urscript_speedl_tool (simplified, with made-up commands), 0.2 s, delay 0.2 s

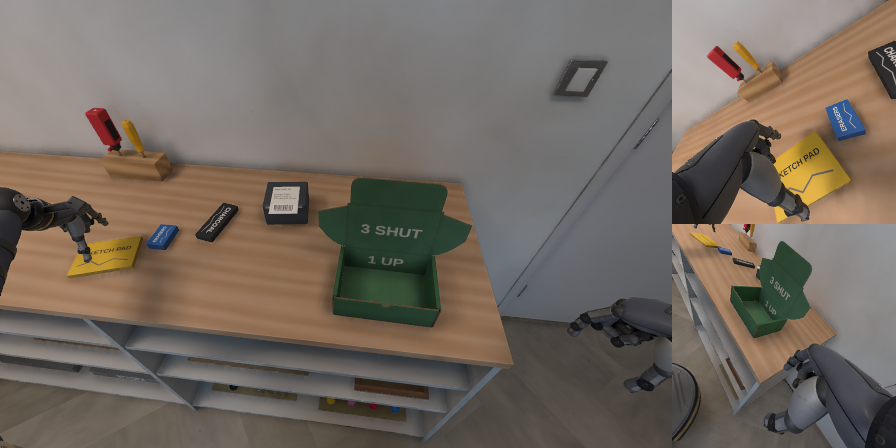R 393 450 179, -16 98 -7, -42 0 91, 48, tips 15 4 124, 15 89 126, 6 44 74, -10 40 66, -22 39 60. L -586 546 497, 1 100 0, 19 0 -98, 71, tips 15 12 123, 15 -106 124, 7 -43 74, -10 -40 66, -21 -39 60. Base. Camera 621, 0 71 71, 100 0 0

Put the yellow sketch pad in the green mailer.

right: speedl(in_tool([0.000, 0.000, 0.000, 0.00, 0.00, 0.00]), a=5)
right: rq_move(130)
right: set_thumb([0.000, 0.000, 0.000])
right: set_index([0.000, 0.000, 0.000])
right: set_middle([0.000, 0.000, 0.000])
right: set_ring([0.000, 0.000, 0.000])
right: set_little([0.000, 0.000, 0.000])
left: speedl(in_tool([0.003, 0.000, 0.002, 0.00, 0.00, 0.00]), a=5)
left: rq_move(67)
left: set_thumb([0.000, 0.000, 0.000])
left: set_index([0.000, 0.000, 0.000])
left: set_middle([0.000, 0.000, 0.000])
left: set_ring([0.000, 0.000, 0.000])
left: set_little([0.000, 0.000, 0.000])
set_base([0.000, 0.000, 0.00])
